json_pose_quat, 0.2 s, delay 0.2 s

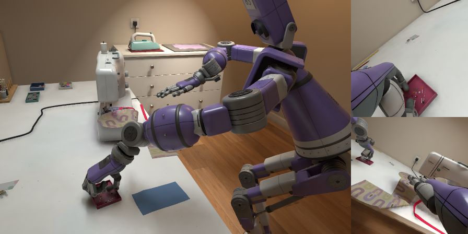R 469 106 853, 14 26 -95, 73 62 28, 29, tips 56 104 74, 27 143 96, 4 153 101, -18 145 97. L 499 620 745, 0 0 -100, -74 -67 0, 10, tips 17 -29 106, 17 -65 108, 7 -44 74, -10 -40 66. Camera 90 1083 1277, 34 -84 -42, -92 -40 4
{"right": {"position": [0.469, 0.106, 0.853], "rotation": [0.012, 0.406, 0.901, 0.150], "gripper": 0.029, "thumb": [0.056, 0.104, 0.074], "index": [0.027, 0.143, 0.096], "middle": [0.004, 0.153, 0.101], "ring": [-0.018, 0.145, 0.097]}, "left": {"position": [0.499, 0.620, 0.745], "rotation": [0.000, -0.914, 0.405, 0.000], "gripper": 0.010, "thumb": [0.017, -0.029, 0.106], "index": [0.017, -0.065, 0.108], "middle": [0.007, -0.044, 0.074], "ring": [-0.010, -0.040, 0.066]}}

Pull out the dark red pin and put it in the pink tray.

{"right": {"thumb": [0.056, 0.104, 0.075], "ring": [-0.018, 0.145, 0.098]}, "left": {"position": [0.489, 0.607, 0.801]}}
